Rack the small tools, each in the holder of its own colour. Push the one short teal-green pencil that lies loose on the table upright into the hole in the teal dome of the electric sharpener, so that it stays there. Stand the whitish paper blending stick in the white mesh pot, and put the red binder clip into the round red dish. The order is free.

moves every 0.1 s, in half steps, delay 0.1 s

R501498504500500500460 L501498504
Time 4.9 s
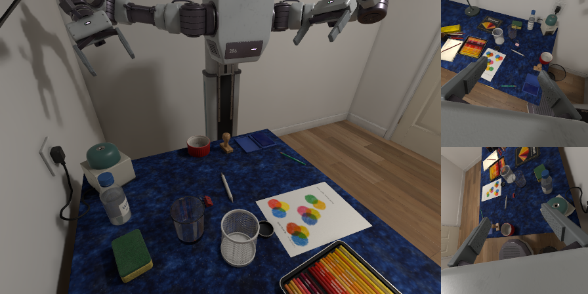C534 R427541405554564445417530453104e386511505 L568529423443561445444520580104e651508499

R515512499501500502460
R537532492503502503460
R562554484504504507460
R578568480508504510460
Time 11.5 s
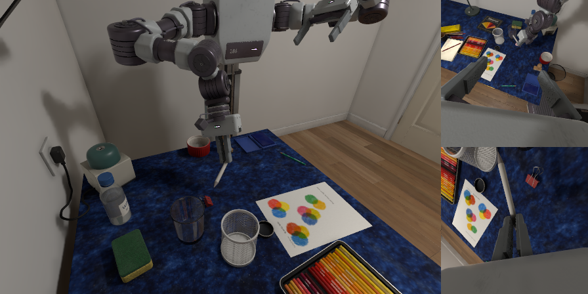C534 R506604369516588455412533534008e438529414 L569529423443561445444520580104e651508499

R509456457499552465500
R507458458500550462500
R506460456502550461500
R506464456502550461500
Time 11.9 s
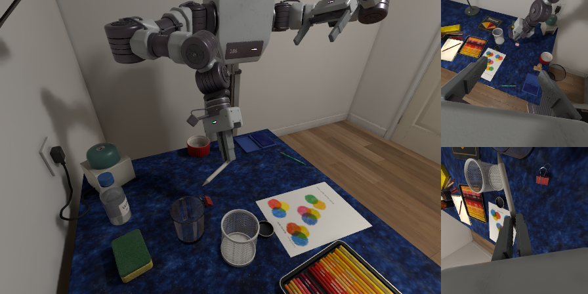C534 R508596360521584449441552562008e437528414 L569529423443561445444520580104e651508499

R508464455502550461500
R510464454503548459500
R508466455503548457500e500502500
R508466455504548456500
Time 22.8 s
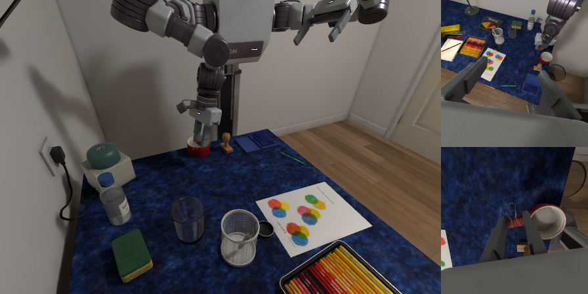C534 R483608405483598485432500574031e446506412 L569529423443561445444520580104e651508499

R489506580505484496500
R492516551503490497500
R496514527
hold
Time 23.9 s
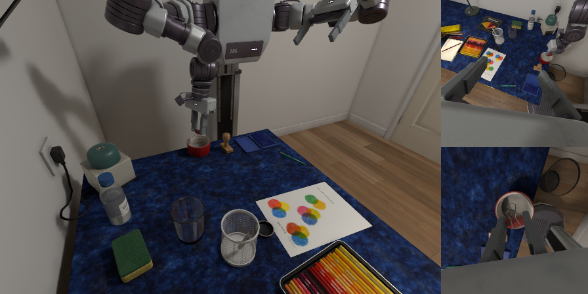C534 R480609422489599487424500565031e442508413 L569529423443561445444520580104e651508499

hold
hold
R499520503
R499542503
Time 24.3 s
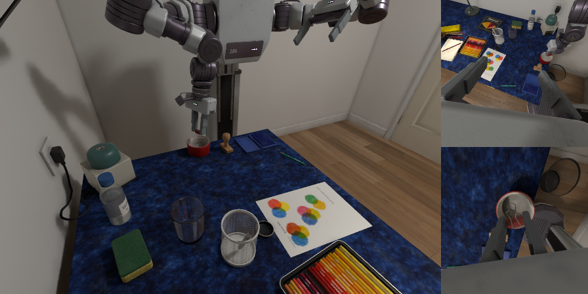C534 R481609422489598486424501565031e443508412 L569529423443561445444520580104e651508499

R499556504
R499554503
R499548503498498501500
R499540503
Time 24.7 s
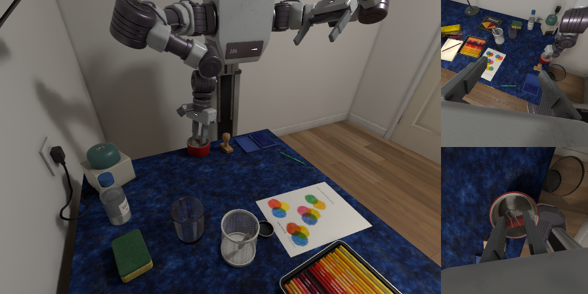C534 R480620422489598487424500565031e444516411 L569529423443561445444520580104e651508499

R501524502500500500500
R501508502500500500510
R501498502500500500506
R499498504
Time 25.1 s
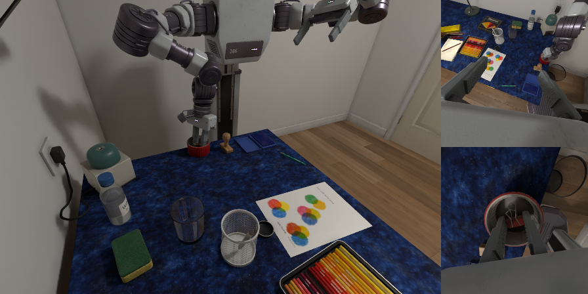C534 R480625422489598486423500564034e445521411 L568529423443561445444520580104e651508499

hold
hold
hold
R501472502
R501446502e501452502
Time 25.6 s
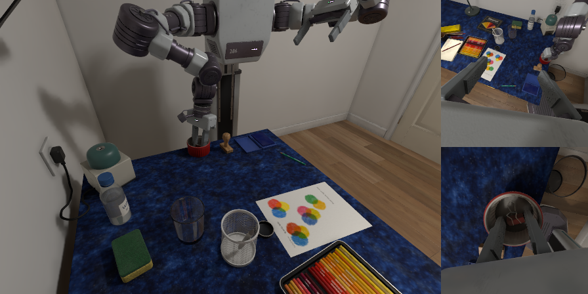C534 R480625422489598486424500564037e445521411 L569529423443561445444520580104e651508499

R500432500500498500500
R504434501501496502500
R526440496503490501500
R547452491504482501500
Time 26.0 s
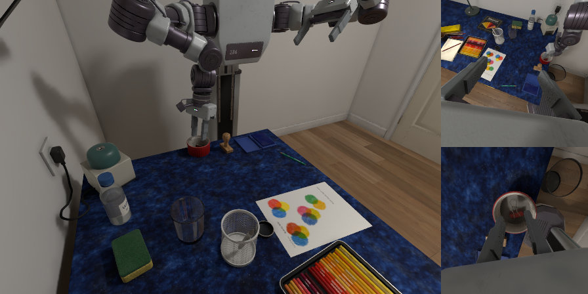C534 R481613422489598486423500563037e444511412 L569528423443561445444520580104e651508499

R577464485507472502500
R597474480507464502500
R609484479507456502500
R609492479509454501500e590490487
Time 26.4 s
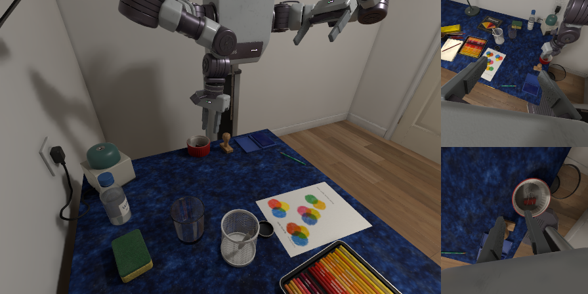C534 R495605419490599488413497548037e455504409 L568529423443561445444520580104e651508499

R605498480509452501500
R603502480508450499500
R601506481508450499500
R602506479508450497500
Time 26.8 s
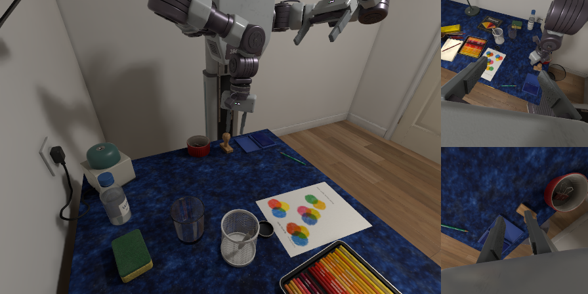C534 R517605415492599492402494516037e473503407 L569529423443561445444520580104e651508499

R602508479508450497500
R601510479506448498500e583508510
R599514480506450498500e585510514
R601516479505450496500e589514519
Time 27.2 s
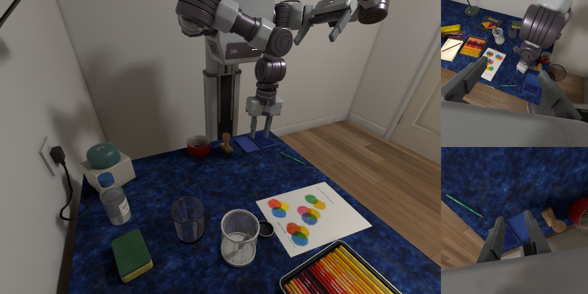C534 R538607410495600495402494480037e490505408 L569529423443561445444520580104e651508499

R602520479505452496500
R602522479503454497500
R601528479503458497500
R592530480503464495500
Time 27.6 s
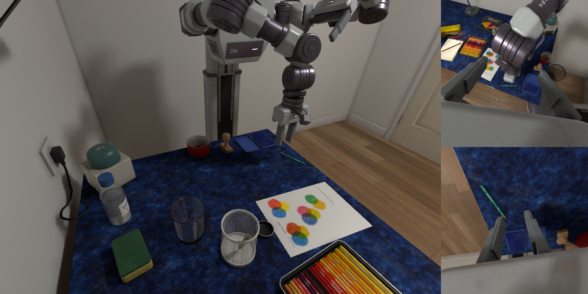C534 R559611406497600498415497448037e509508413 L569529423443561445444520580104e651508499

R569532485503472495500
R545530489501482497500
R519520494499492498500
hold
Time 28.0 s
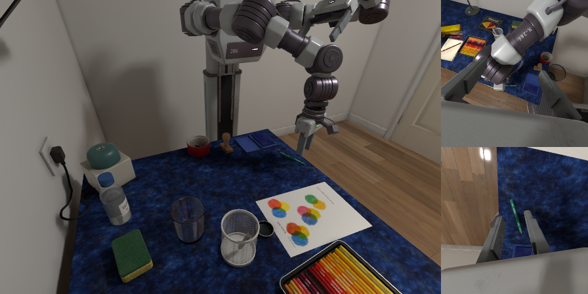C534 R575617402499600501427500432037e524515421 L569529423443561445444520580104e651508499

hold
hold
hold
hold
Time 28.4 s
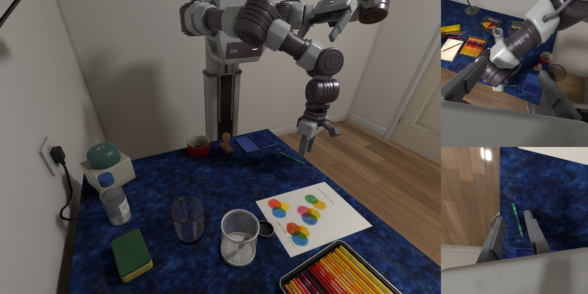C534 R576618402500600500428500431037e524516421 L569529423443561445444520580104e651508499

hold
R494500502
hold
hold
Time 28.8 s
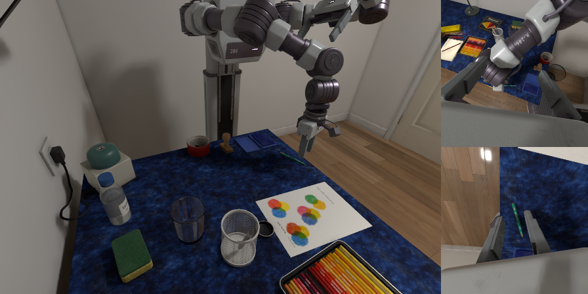C534 R575619402500600500428500431037e524516421 L569529423443561445444520580104e651508499

R496498501
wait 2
R496516501500500500478
R496534501
R496548501e513548508
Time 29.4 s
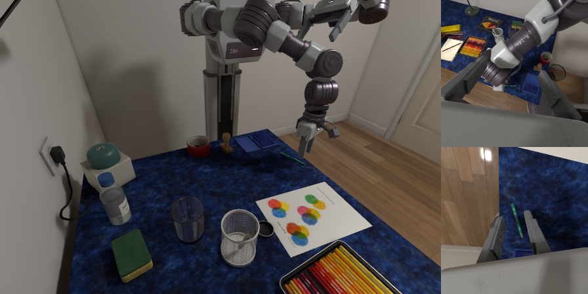C534 R575621402500600500428500431035e524517421 L569529423443561445444520580104e651508499

R498546501498498501500e512550511
R499540503
R497532503
R496516501
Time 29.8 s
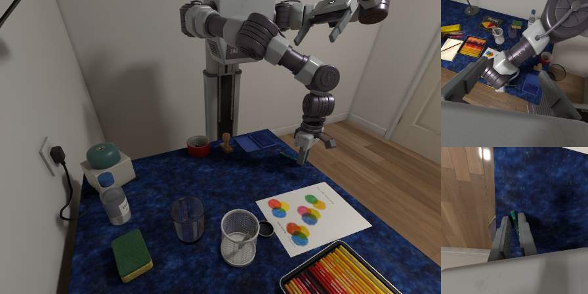C534 R575630402499600500428499430015e526526422 L569529423443561445444520580104e651508499

R496506501
hold
hold
hold
R496504501500500500485
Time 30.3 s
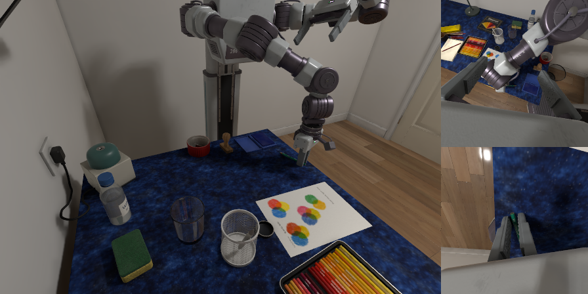C534 R575631402500600500428500430015e526527423 L569529423443561445444520580104e651508499

hold
hold
hold
hold
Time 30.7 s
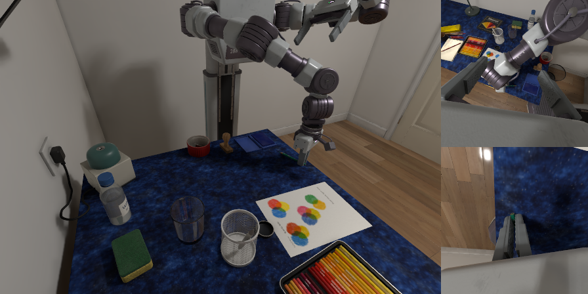C534 R576631402500600500428500430006e527528423 L569529423443561445444520580104e651508499

hold
hold
hold
hold
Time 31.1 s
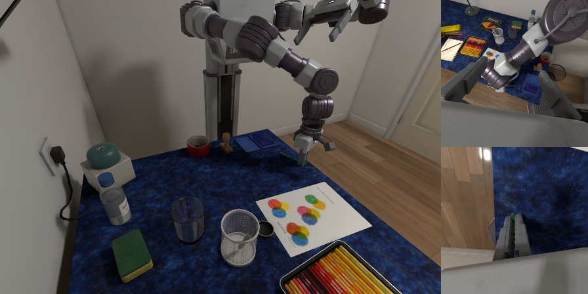C534 R575631402500600500428500430005e526528423 L569529423443561445444520580104e651508499

hold
R494482502
R491464499
R474456485495502497500
R451460474491504497500
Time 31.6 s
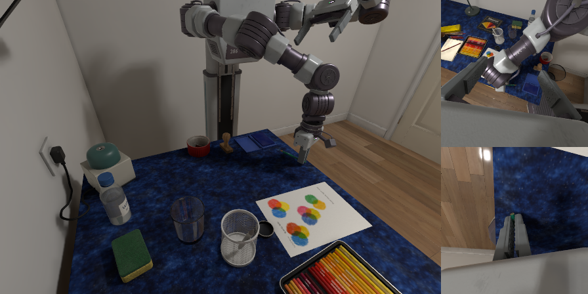C534 R575627401500600499428499430005e525525422 L569529423443561445444520580104e651508499

R426460461485506494500
R411456454483506493500
R401452451479506492500
R400450453476508491500
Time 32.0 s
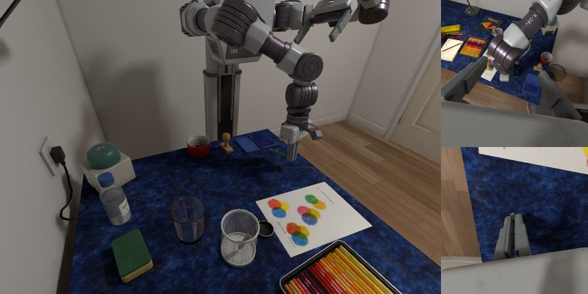C534 R560619393504599488425495434005e509516413 L569529423443561445444520580104e651508499

R399452458474508492500
R398452458473508490500
R396452461473508488500
R397452463473508488500
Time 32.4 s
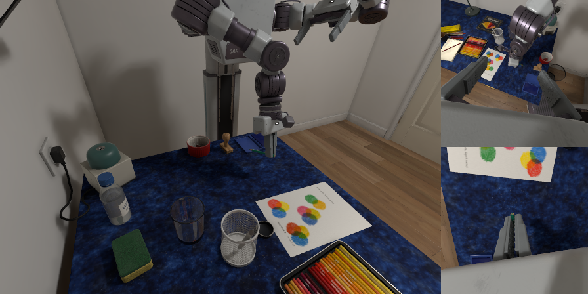C534 R539609383510595469421488440005e485508407 L569529423443561445444520580104e651508499

R398452465470510487500
R396452467470510487500
R396452471470508485500e363514525
R396452473468508485500e355524538
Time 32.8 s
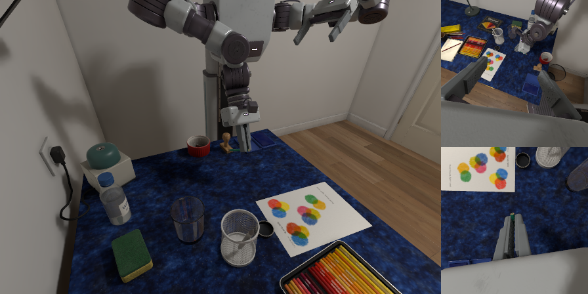C534 R518599376516585450416485447005e459504408 L569529423443561445444520580104e651508499

R394452474468508485500
R395452476469508483500
R397454482468508481500
R394452485468506481500
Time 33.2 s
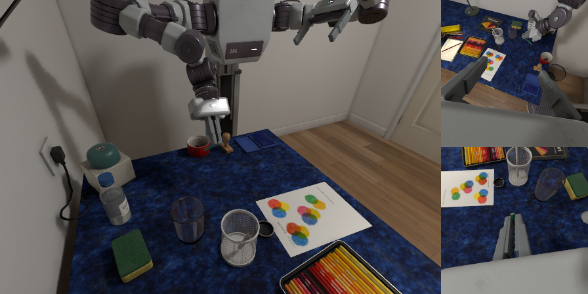C534 R497590371521570432412484456005e429509419 L569529423443561445444520580104e651508499

R395452489468506481500
R391450490468506481500
R392450492468504481500
R392448494468504481500
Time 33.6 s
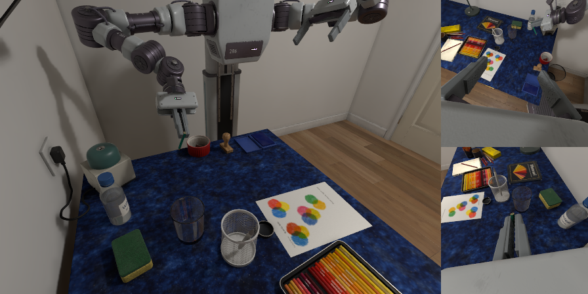C534 R472579368526549417407488464005e396523453 L568528423443561445444520580104e651508499

R391450496468504481500
R389452501469502483500
R388456506471502482500
R387458510473502484500e482510590
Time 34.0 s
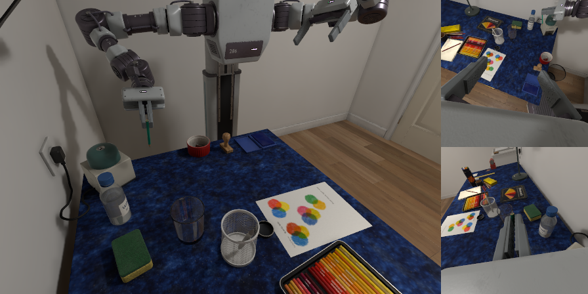C534 R452571368528530409406492468005e389525471 L568529423443561445444520580104e651508499

R389464514473500484500
R387468516476500485500
R391476520479500486500
R400488523482500489500e500520544
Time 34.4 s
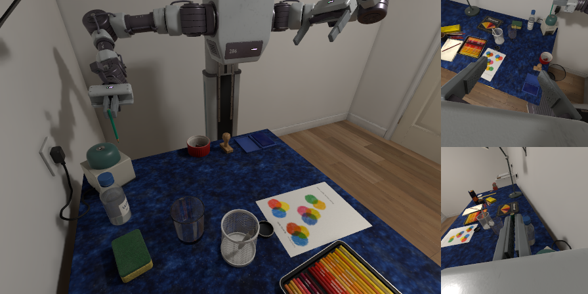C534 R429564371530511405405497470005e386526488 L568529423443561445444520580104e651508499

R425504521487500492500e502524525
R454516515489502493500
R481514506
hold
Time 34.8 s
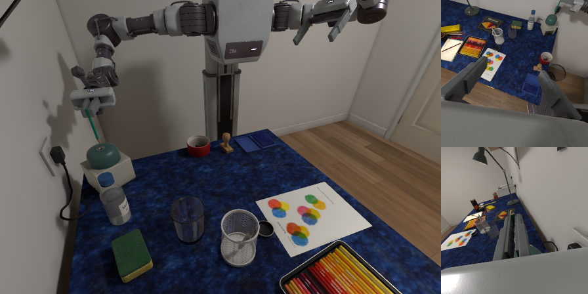C534 R415566374530500405405500470005e386530494 L568529423443561445444520580104e651508499

hold
hold
hold
hold
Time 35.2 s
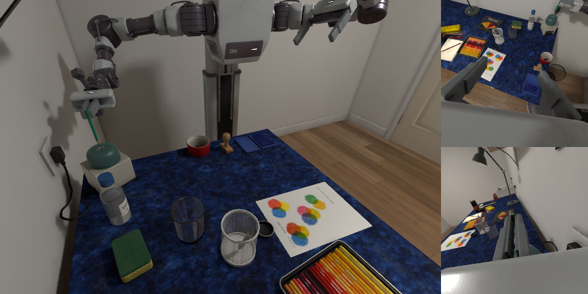C534 R415566374530500405405500470005e386531494 L568529423443561445444520580104e651508499

hold
R503498503
R503496503
hold
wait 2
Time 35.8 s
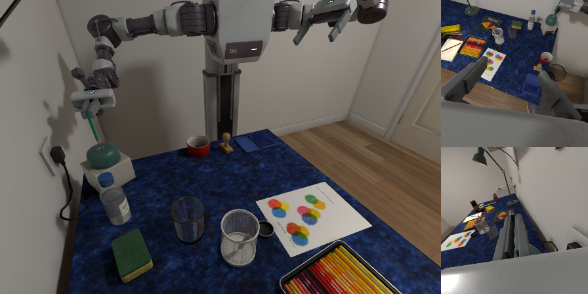C534 R415566374530500405405500470005e386531494 L568529423443561445444520580104e651508499

R503506503500498500500
R505514503
R503520501
R501520502
R501522502
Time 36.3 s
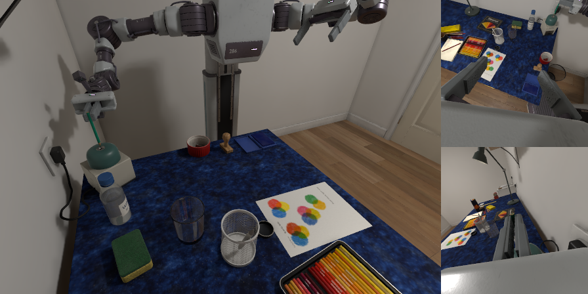C534 R415569374531500405405500469005e386532493 L568529423443561445444520580104e651508499

R499520503e504524499
R492518503499502503500e514570542
R499522503500502500500e532620570
R506524504e533604550
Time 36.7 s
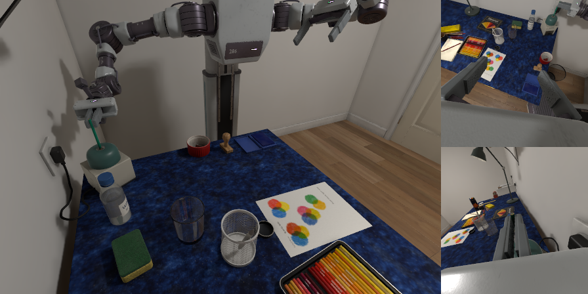C534 R415574373530500405405500470005e387539495 L568529423443561445444520580104e651508499

R506536504502498499500e521558518
R503544503e511526501
R499550503e509526503
R499548503e513530508
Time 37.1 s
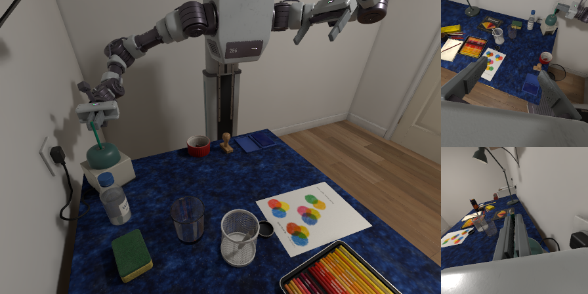C534 R416576374530497405405499470006e392554501 L569529423443561445444520580104e651508499

R497548505e516534509
R498546507e518534509
R500546506e518532509
R499538504e510518505
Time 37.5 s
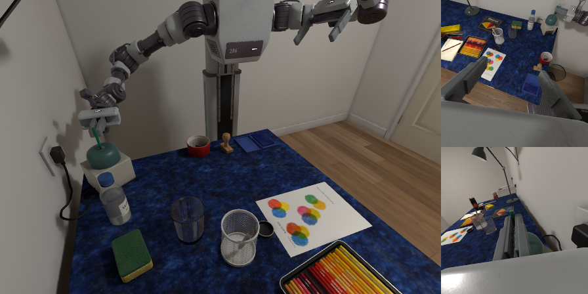C534 R416581373530496405405499470006e396563502 L569529423443561445444520580104e651508499

Re503506503
R499524504
hold
hold
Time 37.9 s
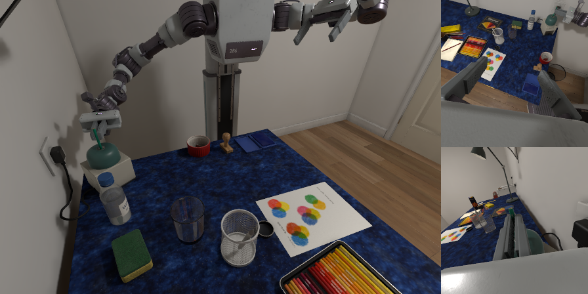C534 R416583373530497405405499470005e397564502 L569529423443561445444520580104e651508499

R499512504
R499504504506500500520
R499502504506500500500
hold
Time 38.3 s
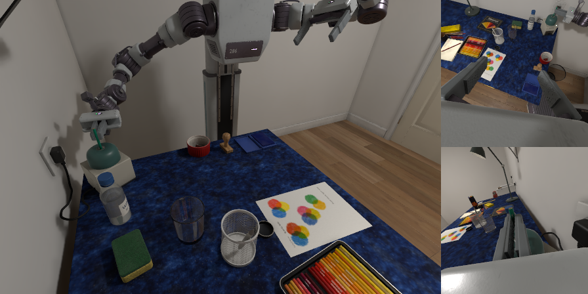C534 R416583373530498405405499470006e397563503 L569529423443561445444520580104e651508499

hold
hold
hold
hold
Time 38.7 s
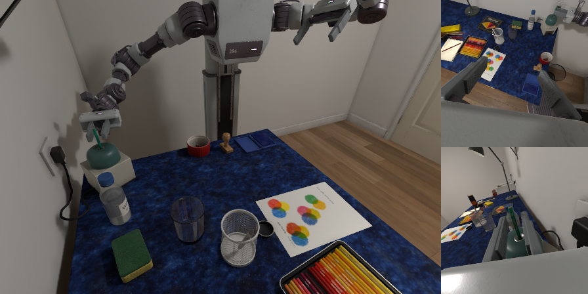C534 R415583374530500405405500470026e396562503 L568528423443561445444520580104e651508499

hold
R494492525
R487482549
R482466561
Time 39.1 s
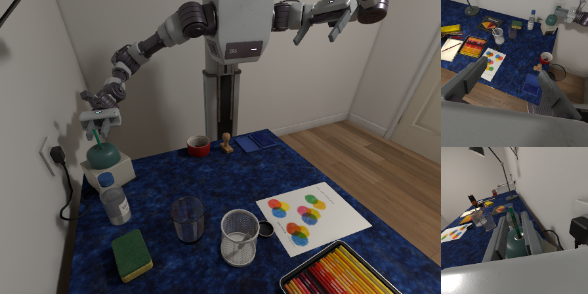C534 R415583376530500405405500470026e396561504 L568529422443561445444520580104e651508499

R484448558500500500534
R485430551
R489422544e494456546
R491430537
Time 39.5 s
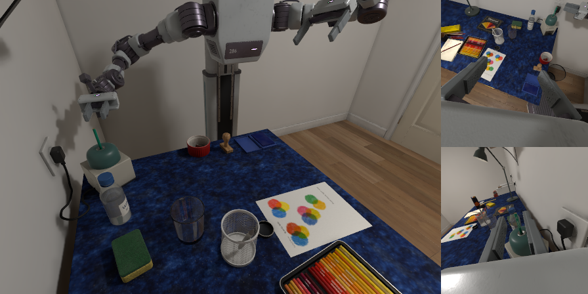C534 R411572387530501405405500470037e394553516 L568528423443561445444520580104e651508499

R493450530
R496472518
hold
hold
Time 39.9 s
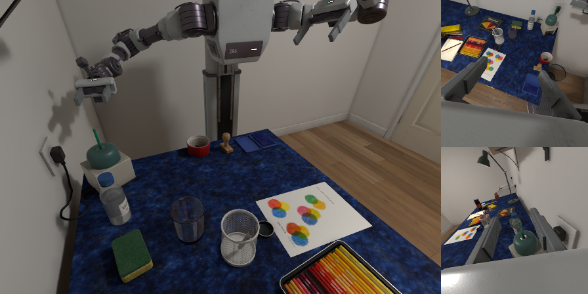C534 R410563392530501405405500470060e394547523 L568529423443561445444520580104e651508499

hold
hold
hold
hold
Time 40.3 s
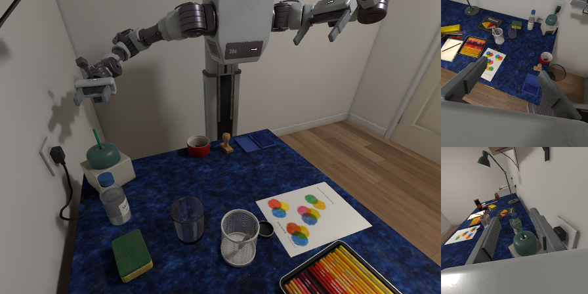C534 R410563392530500405405500470060e394547523 L568529423443561445444520580104e651508499

hold
hold
hold
hold
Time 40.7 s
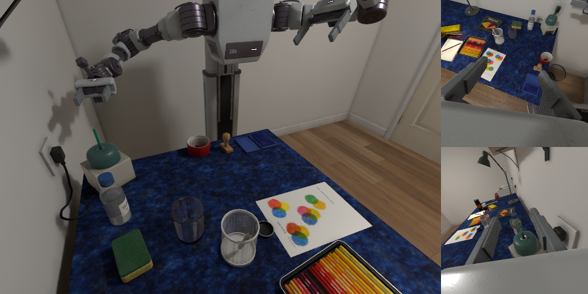C534 R410563392530500405405500470060e394547523 L568529423443561445444520580104e651508499

done
